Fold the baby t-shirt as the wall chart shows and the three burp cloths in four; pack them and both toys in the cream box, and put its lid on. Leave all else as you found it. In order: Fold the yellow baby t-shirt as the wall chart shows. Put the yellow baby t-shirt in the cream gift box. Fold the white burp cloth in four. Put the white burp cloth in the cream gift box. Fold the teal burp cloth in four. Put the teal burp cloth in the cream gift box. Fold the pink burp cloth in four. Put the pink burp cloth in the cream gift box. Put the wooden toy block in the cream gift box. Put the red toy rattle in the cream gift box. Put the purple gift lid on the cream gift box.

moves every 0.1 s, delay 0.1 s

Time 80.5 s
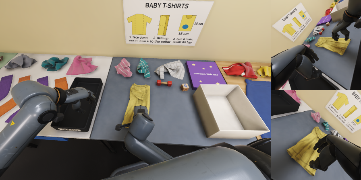C553 R501649313500600500507500600040t517519623i526575624m506575624r485575621e570621235 L443617317500600500443500418036t516480624i526428625m506427625r485427621e388598223 E486553

R486515493500508500500e488502501 L490497503501491500500
R491511496500505500500e495502506 L494498501500494500500
R496506498500503500500e499501505 L498498501500497500500
L500499501
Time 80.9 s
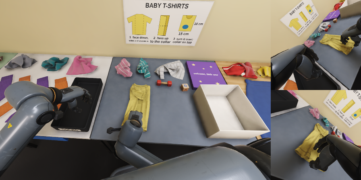C553 R495655310500600500518500598040t517519623i526575624m506575624r485575621e564622235 L439616318501600500454500411036t516480624i526428625m506427625r485427621e388599221 E486553

hold
hold
R500504501r500499500
R501508502t500505500i500498500m500499500
R501510502t500501500m500498500 L500500500
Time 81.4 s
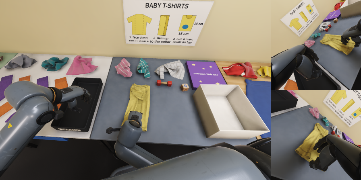C553 R495656310500600500519500598040t517519623i526575624m506575624r485575621e564622236 L439616318501600500454501411036t516480624i526428625m506427625r485427621e388599221 E486553

R501510502t500505499i500497500r500495500
R500510502t500499500i500499500r500499500
R500509502499500500500
R500505501
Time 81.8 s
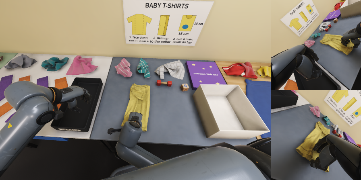C553 R495660311500600500519500598034t517522623i526572624m506574624r485572621e565622236 L439616318501600500454501411036t516480624i526428625m506427625r485427621e388599221 E486553

hold
hold
hold
R500501500
R500503500
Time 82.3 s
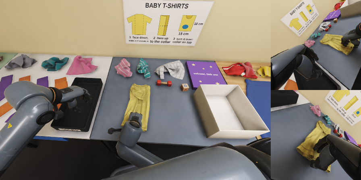C553 R495661311500600499519501598036t517520623i526573624m506573624r485574621e565622236 L439616318501600500454501411036t516480624i526428625m506427625r485427621e388599221 E486553

R500503500
R500504500i500501501
hold
Ri500502501
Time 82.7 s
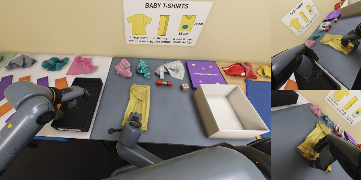C553 R495662312500600500519500598036t517520623i526572624m506573624r485574621e565622236 L439616318501600500454501411036t516480624i526428625m506427625r485427621e388599222 E486553

Rt500501500i500500501r500496500
R500503499t501511498i500494499m500497500r501494500
Rt502522495i499489497m500494499
Rt502524493i499486496m500492498r500496500
Rt502520493i499487496m500492498r500496500
